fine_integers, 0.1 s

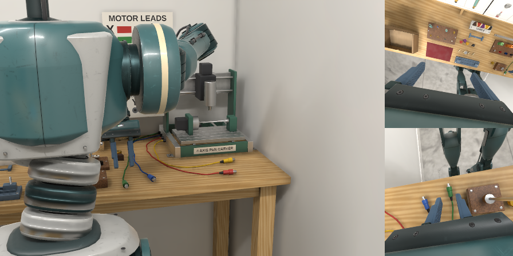R 358 -173 60, -49 -2 -87, -4 100 0, 33. L 429 392 407, 0 0 -100, 0 -100 0, 110. Base. Camera -813 -57 499, 93 -25 -28, -26 -97 1
35794,-17338,5950,546,-26254,195,3335,42943,39224,40686,-31416,0,-11,11000,0,0,0

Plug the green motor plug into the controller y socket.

35639,-17325,5267,522,-26274,193,3335,42946,39227,40684,-31415,0,-10,11000,1,16,0
